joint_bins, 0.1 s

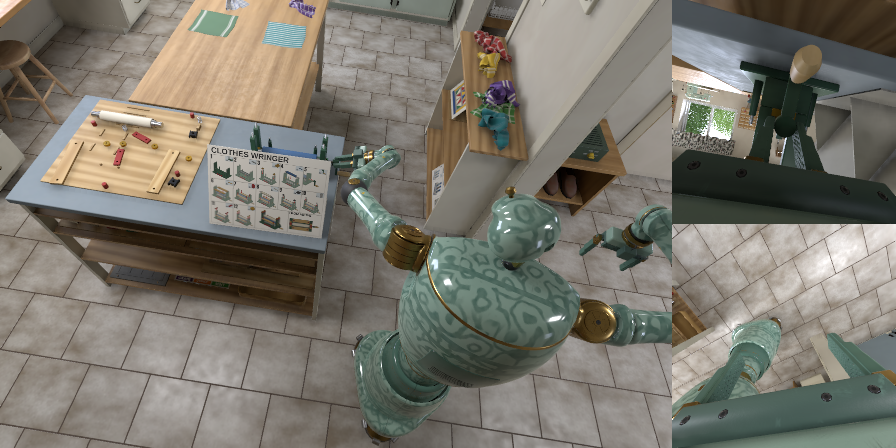R joints 125 76 -92 128 160 -134 104, 341 -331 273, 0 0 -100, 0 -100 0, 110. L joints 64 47 -68 65 71 -148 -6, 491 595 84, -25 90 -35, -96 -26 0, 25. Torso joints 328. Base. Camera -494 292 1219, 53 14 -84, 39 -92 9

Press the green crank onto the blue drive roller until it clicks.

128 128 128 128 128 128 128 255 128 129 127 128 127 130 126 0 128 128 128 128
